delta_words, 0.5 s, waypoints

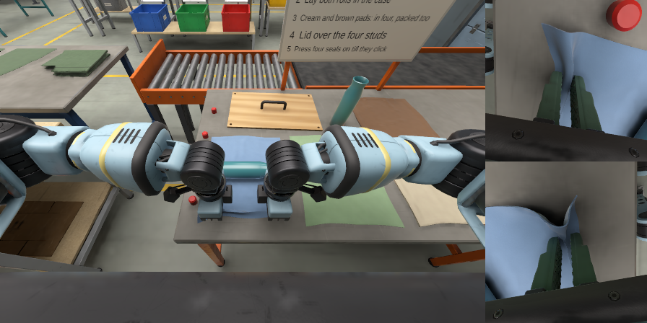R 80 465 182, 1 100 -2, 0 -2 -100, 12. L -69 465 183, 1 100 0, 0 0 100, 12. Base. Head 0 53. Camera 479, 0 80 60, 100 0 0

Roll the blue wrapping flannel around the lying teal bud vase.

R right 1 down 3 away 5 tipaway 1 close 6 L left 1 down 3 away 5 tipaway 1 close 7 B500500500
